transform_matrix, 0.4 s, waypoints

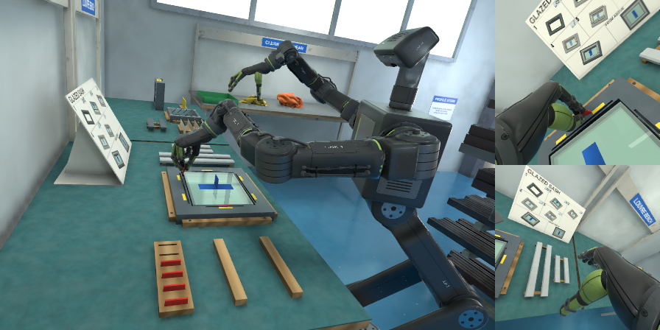R 497 -306 293, 17 0 -99, 99 0 17, 96, tips 15 -12 123, 21 106 124, 4 106 125, -13 107 122, -28 104 102. L 624 31 84, 8 4 -100, -96 -27 -8, 0, tips 15 -38 125, 23 -51 126, 6 -54 125, -10 -43 56, -22 -42 51. Base. Camera 378 952 454, 5 -94 -34, -98 -10 14
right matrix: -0.004 0.986 0.166 0.497 1.000 0.004 0.002 -0.306 0.001 0.166 -0.986 0.293; gripper: 0.096; thumb: 0.015 -0.012 0.123; index: 0.021 0.106 0.124; middle: 0.004 0.106 0.125; ring: -0.013 0.107 0.122; little: -0.028 0.104 0.102
left matrix: 0.271 -0.959 0.077 0.624 -0.962 -0.269 0.038 0.031 -0.016 -0.084 -0.996 0.084; gripper: 0.000; thumb: 0.015 -0.038 0.125; index: 0.023 -0.051 0.126; middle: 0.006 -0.054 0.125; ring: -0.010 -0.043 0.056; little: -0.022 -0.042 0.051
base: 0.000 0.000 0.000

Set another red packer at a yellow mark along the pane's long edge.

right matrix: -0.003 0.987 0.160 0.497 1.000 0.003 0.001 -0.305 0.001 0.160 -0.987 0.294
left matrix: 0.404 -0.912 0.075 0.631 -0.915 -0.401 0.053 0.000 -0.018 -0.090 -0.996 0.065; thumb: 0.017 -0.048 0.122; index: 0.023 -0.050 0.125; middle: 0.006 -0.049 0.124
